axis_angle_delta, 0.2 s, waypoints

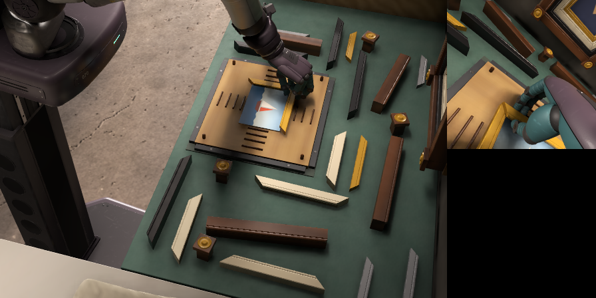R 480 332 39, 2 -1 -100, 99 14 2, 13, tips 15 31 124, 23 59 125, 6 59 126, -10 43 56, -22 42 51. Base. Camera 723 -717 1043, -25 61 -75, 92 38 0

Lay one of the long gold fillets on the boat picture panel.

position: -0.2 -0.1 -0.4; rotation: 0.55 0.64 -0.54 0.8; gripper: 0.0; thumb: 0.1 1.9 -0.6; index: -0.1 -0.9 -0.3; middle: -0.1 -1.0 -0.5; ring: 0.0 0.0 0.0; little: 0.1 -0.1 0.1
